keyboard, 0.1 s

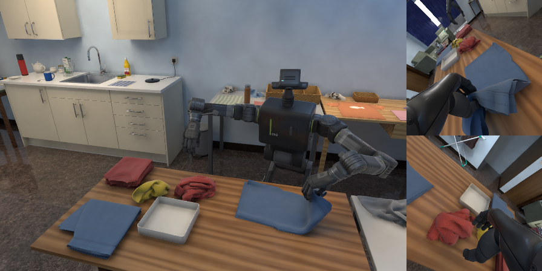R -52 631 1201, 3 100 9, -30 9 -95, 60, tips 15 9 125, 21 84 125, 4 84 126, -12 85 122, -28 87 109. L 448 715 912, -2 100 1, 95 3 -31, 4, tips 16 -43 121, 21 -62 125, 4 -62 124, -13 -59 121, -28 -61 109. Base. Camera 843, -1 42 91, 100 2 0

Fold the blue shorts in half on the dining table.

R> x1 L> a12 r4 w4 k1 l1 x4 thumb 0 -1 0
